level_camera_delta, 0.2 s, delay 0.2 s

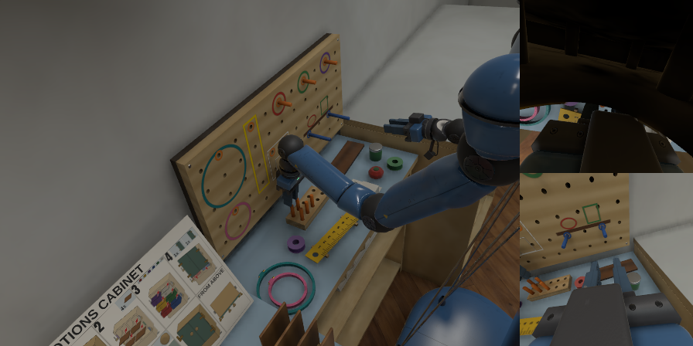R 307 787 1104, -71 23 67, 69 1 73, 25. L -51 906 938, -11 99 7, 57 0 82, 25. Base. Camera 1016, -11 64 76, 99 17 0

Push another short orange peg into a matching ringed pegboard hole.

R500500500 L499533500501501500500
